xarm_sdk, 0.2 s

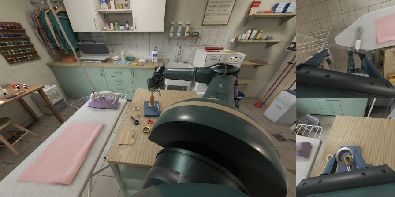R 409 -678 212, 46 -42 -78, -66 -76 2, 48. L 436 321 427, 0 0 -100, 0 -100 0, 110. Base. Head -58 33. Camera 76 -76 565, 44 -71 -55, -85 -53 0
right.set_servo_cartesian([409.0, -678.4, 211.9, 178.7, -38.6, -40.1])
right.set_gripper_position(372)
left.set_servo_cartesian([435.9, 321.4, 427.4, -180.0, 0.0, 0.0])
left.set_gripper_position(850)
base.move(0.0, 0.0, 0.0)
head.move(-58.3, 33.2)

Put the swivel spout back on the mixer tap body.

right.set_servo_cartesian([408.3, -677.8, 182.2, 178.8, -38.5, -40.1])
right.set_gripper_position(297)
left.set_servo_cartesian([435.8, 321.6, 427.4, -180.0, 0.0, 0.0])
